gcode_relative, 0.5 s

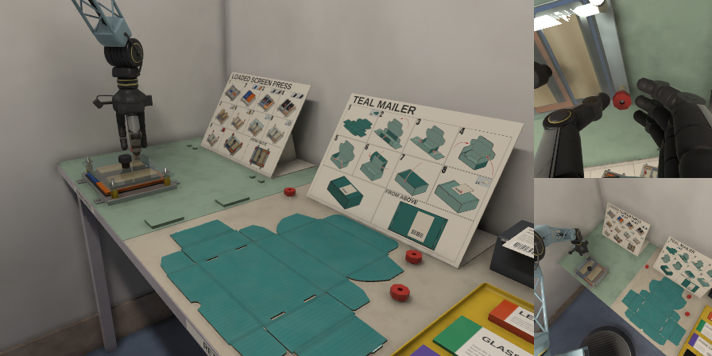R 841 -126 76, 1 0 -100, 93 36 1, 41, tips 0 -33 176, 30 30 178, 0 30 178, -30 30 178. Base. Camera -362 -499 435, 93 -3 -37, -3 -100 1

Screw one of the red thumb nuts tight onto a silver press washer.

G91 G1 X-1.2 Y1.4 Z-0.6 A0.0 B0.0 C13.5 S25.6
M100 (thumb) 0.0 9.1 -0.1
M100 (index) 0.0 -8.3 0.0
M100 (middle) 0.0 -9.4 0.0
M100 (ring) 0.0 -9.1 0.1
